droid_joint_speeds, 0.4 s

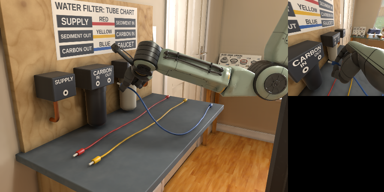R joints 44 13 93 -56 -87 115, 347 -534 1028, 15 -63 -76, -90 -41 16, 2, tips 21 40 129, 24 68 131, 8 55 75, -14 52 67. Torso joints 780. Base. Camera 853 164 1251, -63 -73 -29, -76 65 0

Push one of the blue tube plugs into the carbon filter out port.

[0.00, 0.00, 0.00, 0.00, 0.00, 0.00, 1.00, 0.000, 0.000, 0.000, 0.000, 0.000, 0.000, 0.000, 0.000, 0.003, 0.000, 0.000, 0.000, 0.000, 0.000, 0.000, 0.000]
